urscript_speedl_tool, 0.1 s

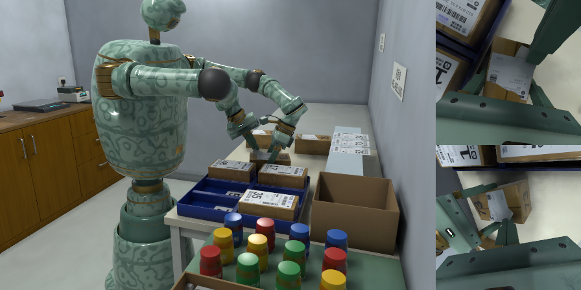R 130 381 1185, 50 87 0, -86 50 12, 0. L 176 422 1155, -40 92 4, 10 0 99, 81. Base. Camera 475, -1 30 95, 100 2 0

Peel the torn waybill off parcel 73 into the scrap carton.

speedl(in_tool([0.018, -0.007, -0.004, 0.01, -0.62, 0.36]), a=5) # right
rq_move(255) # right
speedl(in_tool([0.000, 0.000, 0.000, 0.00, 0.00, 0.00]), a=5) # left
rq_move(80) # left
set_base([0.000, 0.000, 0.00])
